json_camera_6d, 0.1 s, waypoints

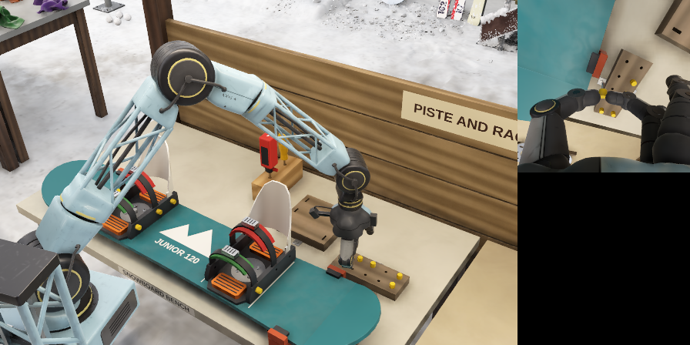R 240 219 1624, 10 81 58, 31 -58 75, 7, tips 0 -18 158, 30 109 168, 0 13 160, -30 109 168. Base. Camera 1239, -6 -81 -58
{"arm": {"position": [0.240, 0.219, 1.624], "rotation": [-0.945, -0.110, 0.307, 0.312, -0.580, 0.753], "gripper": 0.007, "thumb": [0.000, -0.018, 0.158], "index": [0.030, 0.109, 0.168], "middle": [0.000, 0.013, 0.160], "ring": [-0.030, 0.109, 0.168]}, "base": [0.000, 0.000, 0.000]}

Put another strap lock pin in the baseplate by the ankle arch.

{"arm": {"position": [0.155, 0.228, 1.605], "rotation": [-0.799, -0.597, 0.079, 0.493, -0.573, 0.654], "gripper": 0.000, "thumb": [0.000, -0.015, 0.156], "index": [0.030, 0.109, 0.168], "middle": [0.000, 0.009, 0.158], "ring": [-0.030, 0.109, 0.168]}, "base": [0.000, 0.000, 0.000]}
